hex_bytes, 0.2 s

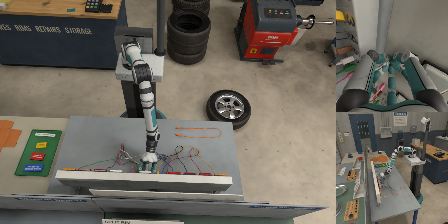R -80 1395 430, -14 53 -83, -65 -68 -33, 4, tips 0 -16 145, 7 -7 140, 4 3 139, -5 7 141, -15 2 144. Base. Camera 2393, 3 84 54, 100 -4 0

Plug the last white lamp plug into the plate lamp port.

81981182D7D381A7F4F33800800800800800800800800800800800800800800800800800800
